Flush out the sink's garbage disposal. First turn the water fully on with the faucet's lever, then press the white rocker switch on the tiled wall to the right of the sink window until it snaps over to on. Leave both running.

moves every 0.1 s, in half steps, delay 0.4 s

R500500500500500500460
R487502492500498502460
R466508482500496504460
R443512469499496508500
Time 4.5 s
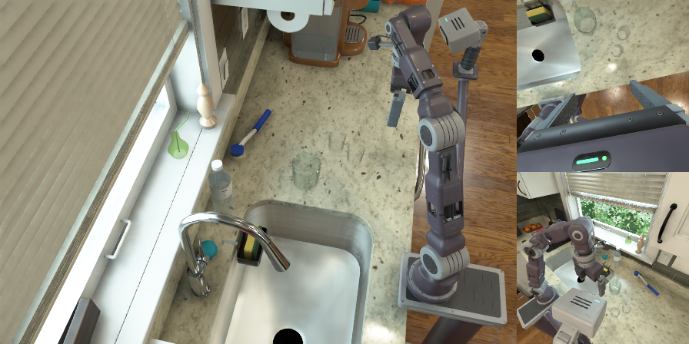C553 R573734479500600500523500597110e581693423

R425516457499494510500
R412518447498492514460
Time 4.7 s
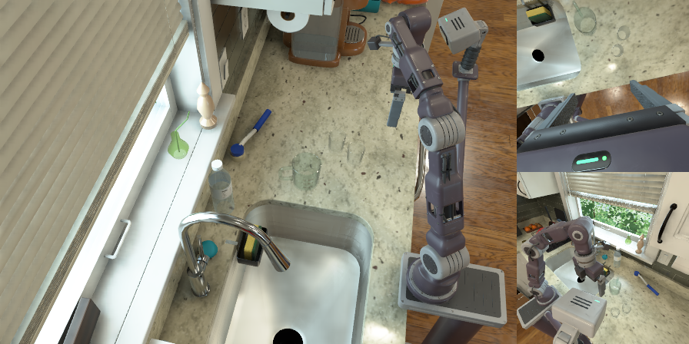C553 R573734479500600500523500597110e581693423

R404520444498490514462
R398522444496490516500
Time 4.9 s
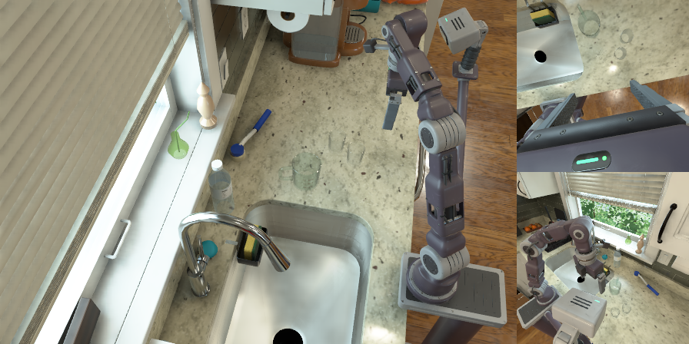C553 R570734478499600500522500598110e581692421

R394522441496490516500
R394524441498492516500
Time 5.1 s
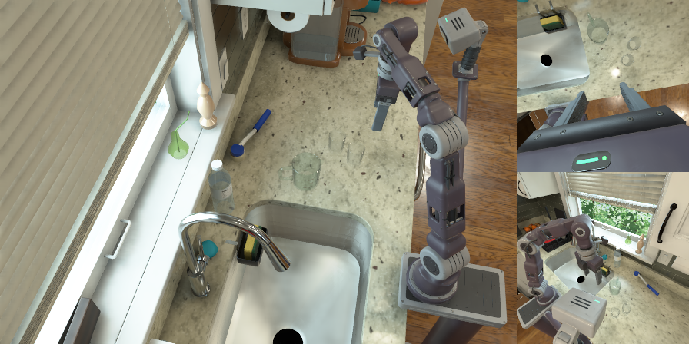C553 R560737472495600499519502598060e580691417

R396522441498492516500
R398524442498490516500
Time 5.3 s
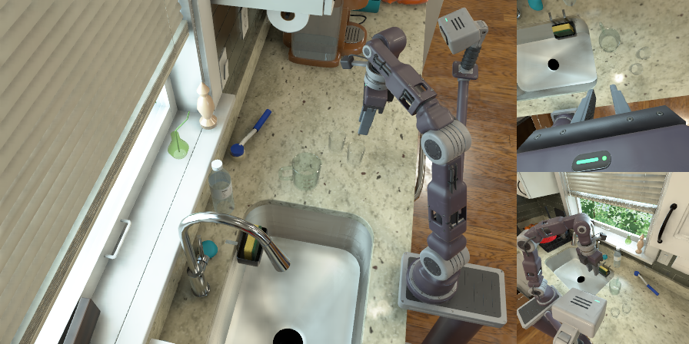C553 R550739466490599499516503599032e580689413

R396524441496490516500
R396526443496490516500
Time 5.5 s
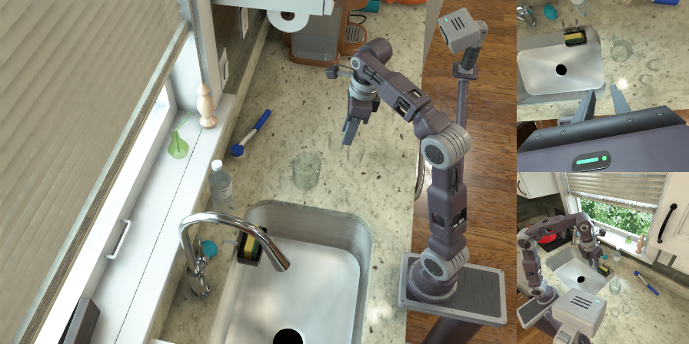C553 R539741460485599497512505599032e579689410

R394526443498490518500
R396526441498490518500
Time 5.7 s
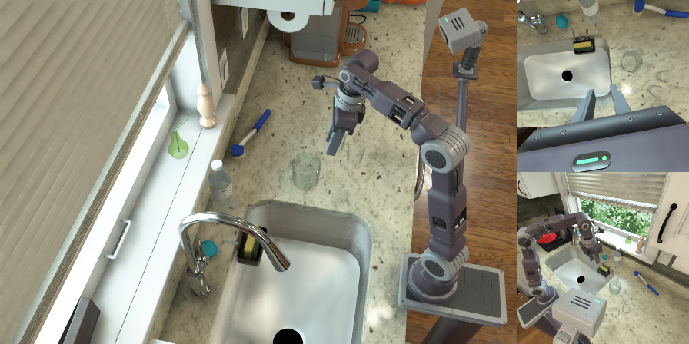C553 R529744454480598496509506599032e578688408

R396526441498490516500
R396528443498490516500
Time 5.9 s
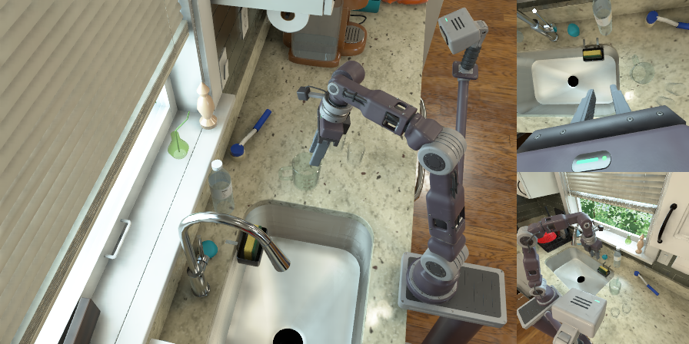C553 R518746448476597494505507600032e577689407

R396528445498492516500
R398530446498492516500
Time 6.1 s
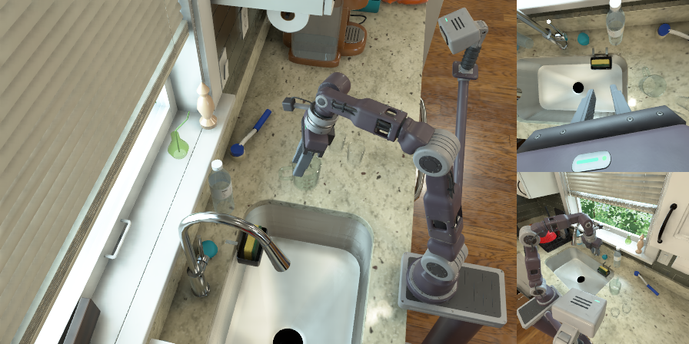C553 R507749442470595493501508600032e574689406

R396532445498490518500
R398534446498490518500
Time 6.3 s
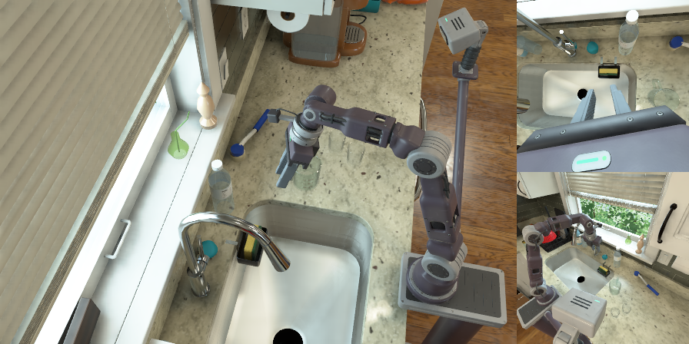C553 R497752436466594491497509600032e571690406

R398536446498490516500
R405538451498492516500
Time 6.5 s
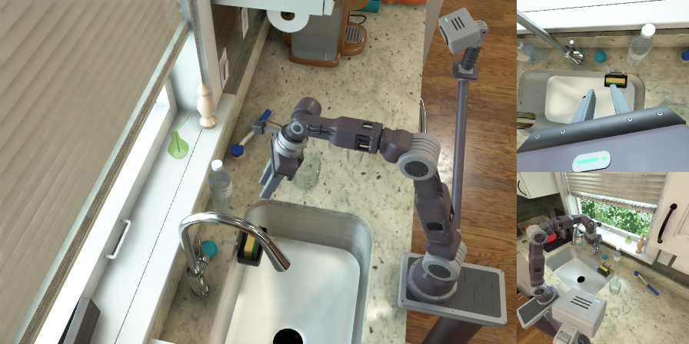C553 R486755430462592489494509599032e566692406

R416540458496492514500
R431536468499494512500
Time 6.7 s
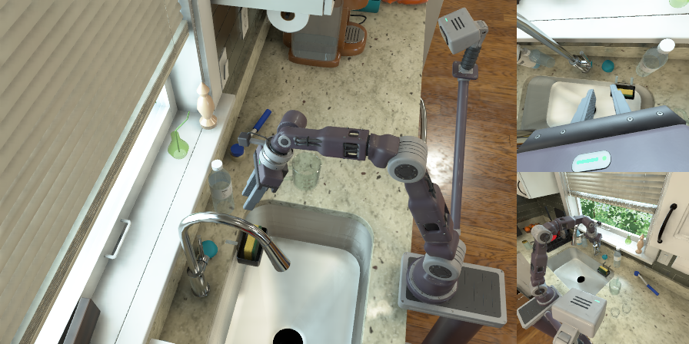C553 R475759424457589487490509599032e561694406

R448534480499496510500
R469524488499498508500
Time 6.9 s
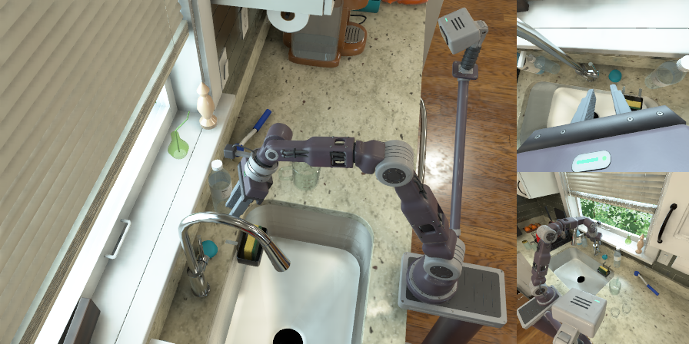C553 R465762419454587485486509599032e555697406

R486512496
hold
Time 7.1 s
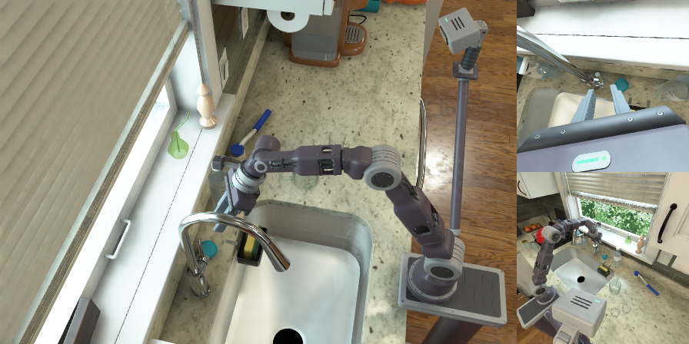C553 R457767414451585482483510598032e550700406

hold
R500500502
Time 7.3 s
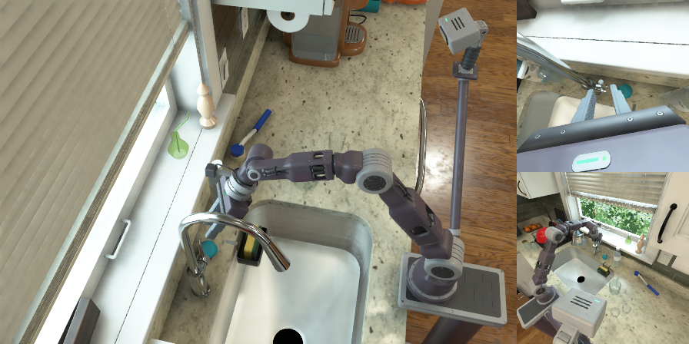C553 R453770412448584482481510598032e546703406

hold
R498500502
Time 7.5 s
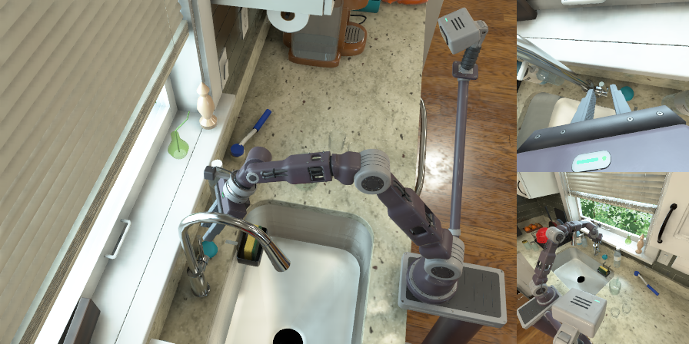C553 R452771412447583482481510598032e545703406

hold
R500500502
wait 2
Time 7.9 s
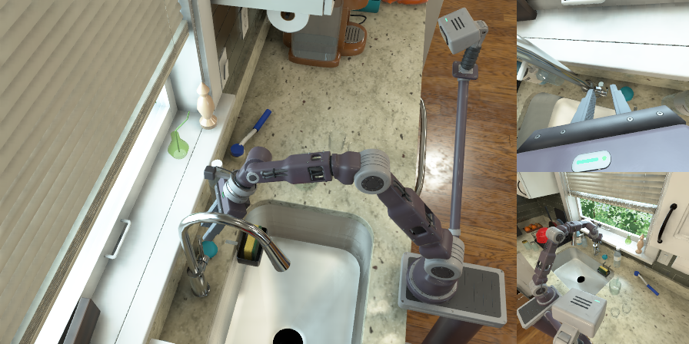C553 R452771412447583482481510598032e545703406

R498504498
R489520495
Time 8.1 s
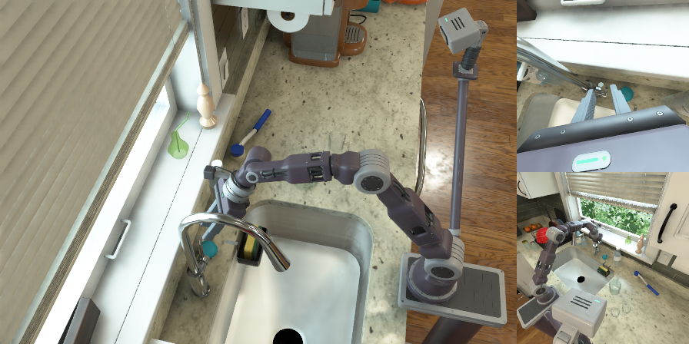C553 R451771412447583482481510598032e545703406

R479538491
R471548491
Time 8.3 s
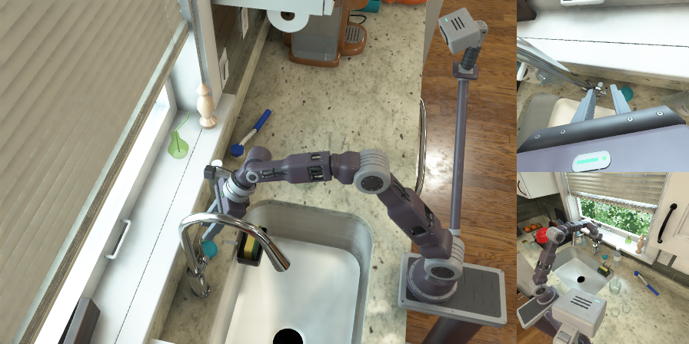C553 R451771412447583482481510598032e545703407

R471550491
R475544491
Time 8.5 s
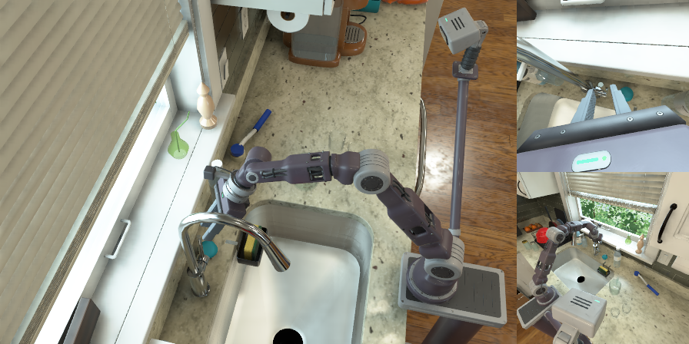C553 R451771412447583482481510598032e545703406

R481532492
R488516497
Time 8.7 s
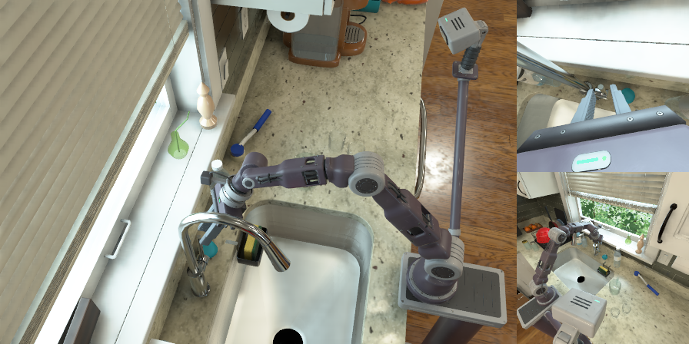C553 R449776411447583482481510598032e542705406

hold
R500500500
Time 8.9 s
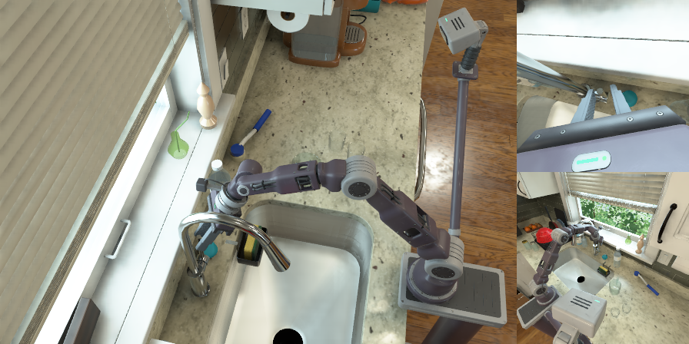C553 R446781410448583482481510598032e539708406

R500500498500500500468
hold
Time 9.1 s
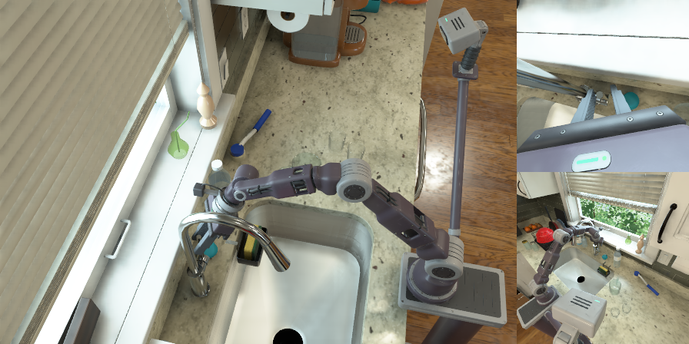C553 R444784409447583482481510598032e537710406

R500500500
hold
hold
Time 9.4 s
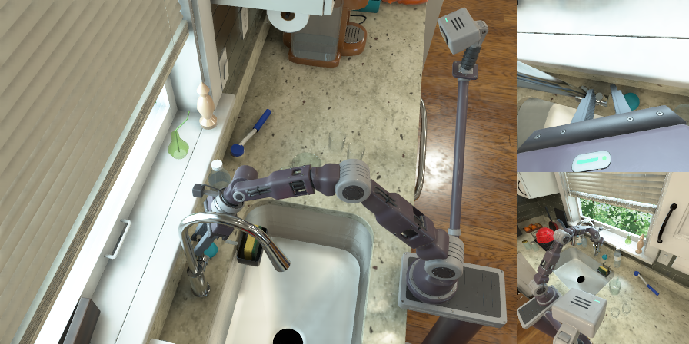C553 R444784409447583482481510598032e536711406

hold
hold
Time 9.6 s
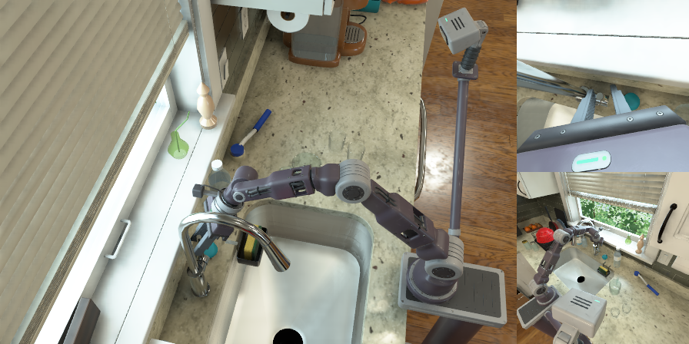C553 R443784409447583482481510598032e536711406

hold
R506500501503500512500
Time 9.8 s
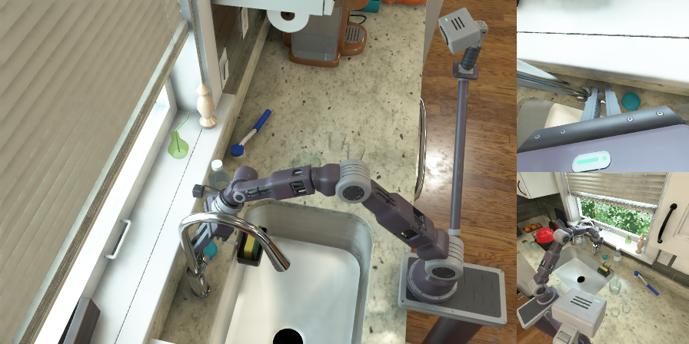C553 R444784409447583482481510598012e536711406

R512498499505500525500
R518500498506498533500
R520502498508498537500
